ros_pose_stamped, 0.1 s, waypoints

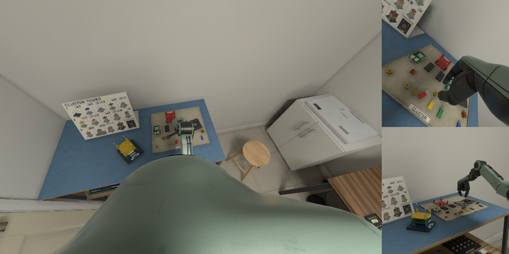R 553 -18 134, 1 1 -100, 99 13 1, 12, tips 20 34 149, 21 78 150, 8 52 90, -13 49 80. Base. Camera 98 -14 912, 52 -11 -85, -20 -98 0
pose: {position: {x: 0.5531, y: -0.0184, z: 0.1339}, orientation: {x: 0.658, y: 0.753, z: 0.007, w: 0.003}}
gripper: {position: 0.0121}
thumb: {thumb_x: 0.0196, thumb_y: 0.0339, thumb_z: 0.1487}
index: {index_x: 0.0208, index_y: 0.0780, index_z: 0.1503}
middle: {middle_x: 0.0080, middle_y: 0.0523, middle_z: 0.0896}
ring: {ring_x: -0.0134, ring_y: 0.0485, ring_z: 0.0800}
base: {forward: 0.0000, left: 0.0000, turn_left: 0.000}

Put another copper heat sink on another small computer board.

pose: {position: {x: 0.5571, y: -0.0707, z: 0.1161}, orientation: {x: 0.765, y: 0.644, z: 0.005, w: 0.003}}
gripper: {position: 0.0118}
thumb: {thumb_x: 0.0197, thumb_y: 0.0341, thumb_z: 0.1487}
index: {index_x: 0.0206, index_y: 0.0775, index_z: 0.1501}
middle: {middle_x: 0.0072, middle_y: 0.0523, middle_z: 0.0893}
ring: {ring_x: -0.0134, ring_y: 0.0488, ring_z: 0.0784}
